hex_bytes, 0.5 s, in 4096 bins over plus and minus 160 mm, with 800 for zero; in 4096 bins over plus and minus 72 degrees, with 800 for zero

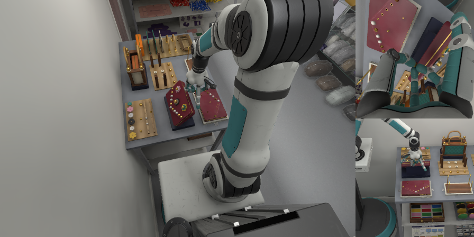R 91 639 535, -1 100 0, -97 -1 23, 7, tips 0 -11 134, 100 -32 139, 7 9 134, -7 9 134, -101 -33 139. Base. Head -12 60. Camera 825, 0 87 50, 100 0 0

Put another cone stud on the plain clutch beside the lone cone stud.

8802E0AFD8067FE821FFF800800800800800800800800800800800800800800800800800800800800
